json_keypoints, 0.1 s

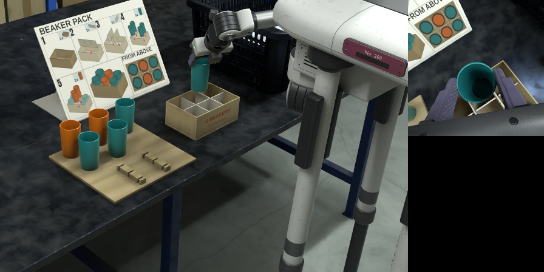R 710 -94 973, 61 -23 -76, -34 -94 0, 53. Camera -577 1232 1842, 59 -62 -52, -70 -71 6
{"arm": {"points": [637.4, -66.5, 1064.7, 723.1, -59.1, 973.3, 697.8, -128.1, 973.6]}}

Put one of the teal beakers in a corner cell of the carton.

{"arm": {"points": [637.7, -104.6, 1064.8, 722.2, -96.1, 973.4, 701.1, -161.5, 973.6]}}
